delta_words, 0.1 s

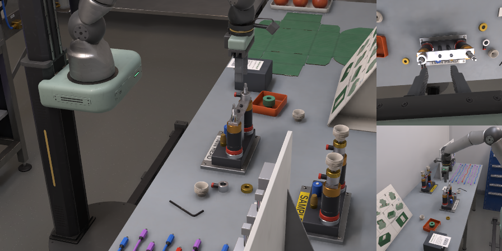R 118 746 1561, 0 100 0, -30 0 -95, 42. Base. Camera 999, -2 50 87, 100 4 0

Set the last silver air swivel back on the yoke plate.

R left 16 up 7 near 50 tipaway 0 B500500500
